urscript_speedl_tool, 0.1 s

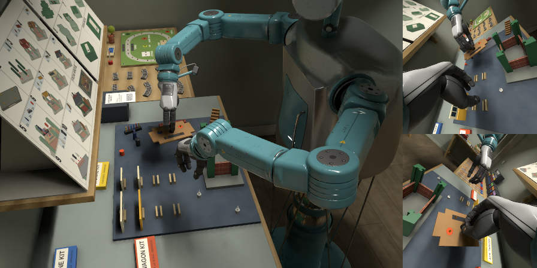R -99 759 1071, -1 100 -5, -7 -5 -100, 7, tips 16 36 124, 21 60 125, 4 57 125. L -31 752 848, -4 100 5, 62 6 -78, 25, tips 15 -27 124, 22 -67 125, 5 -67 126. Base. Camera 915, 0 60 80, 100 1 0

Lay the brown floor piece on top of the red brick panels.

speedl(in_tool([0.084, 0.015, -0.064, -0.05, 0.02, -0.70]), a=5) # right
rq_move(255) # right
set_thumb([0.000, 0.000, 0.000]) # right
set_index([0.000, 0.000, 0.000]) # right
set_middle([0.000, 0.000, 0.000]) # right
speedl(in_tool([0.000, 0.000, 0.000, 0.00, 0.00, 0.00]), a=5) # left
rq_move(188) # left
set_thumb([0.000, 0.000, 0.000]) # left
set_index([0.000, 0.000, 0.000]) # left
set_middle([0.000, 0.000, 0.000]) # left
set_base([0.000, 0.000, 0.00])
